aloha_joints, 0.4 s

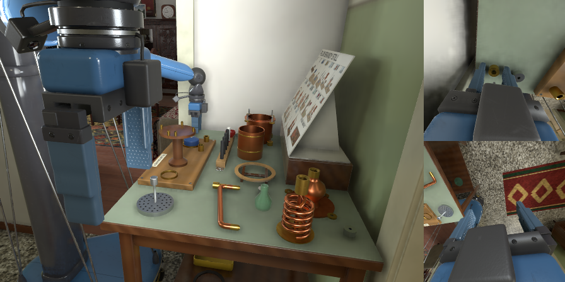R joints 39 27 80 0 -108 -39, 478 -541 1042, 0 0 -100, 0 -100 0, 94. L joints 29 -5 79 0 -73 -29, 341 361 795, 0 0 -100, 0 -100 0, 40. Torso joints 845. Base. Camera 613 -764 1176, -17 92 -35, 98 19 2
[0.512, -0.092, 1.374, 0.003, -1.279, -0.513, 0.42, 0.686, 0.479, 1.401, 0.000, -1.881, -0.686, 1.00, 0.845, 0.000, 0.000, 0.000]

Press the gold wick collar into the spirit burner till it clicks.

[0.512, -0.092, 1.374, 0.003, -1.278, -0.514, 0.02, 0.686, 0.479, 1.401, 0.000, -1.881, -0.686, 1.00, 0.845, 0.000, 0.000, 0.000]
